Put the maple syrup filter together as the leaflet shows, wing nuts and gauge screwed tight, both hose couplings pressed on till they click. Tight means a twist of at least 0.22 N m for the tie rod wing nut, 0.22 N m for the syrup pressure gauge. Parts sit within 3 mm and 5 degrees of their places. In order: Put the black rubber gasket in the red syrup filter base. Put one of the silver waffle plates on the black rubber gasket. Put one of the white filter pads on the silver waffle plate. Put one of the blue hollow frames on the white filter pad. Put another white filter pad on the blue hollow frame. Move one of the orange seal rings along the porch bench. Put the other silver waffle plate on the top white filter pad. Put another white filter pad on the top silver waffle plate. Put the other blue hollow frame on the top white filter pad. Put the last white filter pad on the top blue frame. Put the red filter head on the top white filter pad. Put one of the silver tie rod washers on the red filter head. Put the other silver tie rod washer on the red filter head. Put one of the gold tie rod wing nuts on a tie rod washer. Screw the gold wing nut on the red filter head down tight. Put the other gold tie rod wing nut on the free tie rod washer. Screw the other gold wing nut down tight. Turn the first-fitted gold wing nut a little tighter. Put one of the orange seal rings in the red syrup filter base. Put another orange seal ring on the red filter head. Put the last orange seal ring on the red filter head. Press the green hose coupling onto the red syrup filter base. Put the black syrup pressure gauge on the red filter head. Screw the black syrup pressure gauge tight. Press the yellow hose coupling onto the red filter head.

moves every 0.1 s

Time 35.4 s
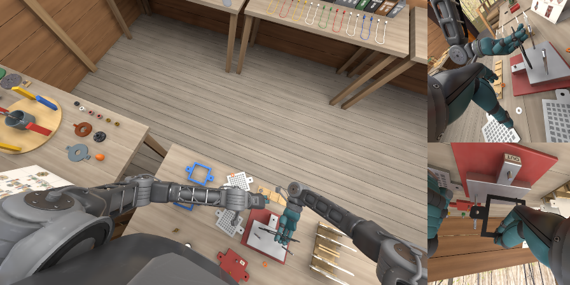C571 R568688207437474427527581448000t514541624i522550626m504548625r488548622e609603210 L545697241500600500400500505096t515512623i521394624m504394625r487393622e431646254

R500496501517494495500t503510497i499493497
R499497501517495495500t504512496m500498499e514483480
R500497501518495495500t503513496i499492497
R501496500517494495500t503512496r500498499
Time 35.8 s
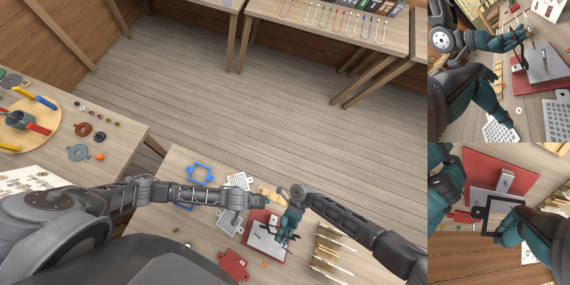C571 R568687207443498418536589473000t514541624i522551626m504549625r488548622e615595203 L545697241500600500400500505096t515512623i521394624m504394625r487393622e431646254

R500496501517494495500t501508497r500499499
R500497500517495495500t501506498i499492497m500499499
R500497500518495495500t502507498r500501500
R500496500518494495500t502510497i498492497m500498499
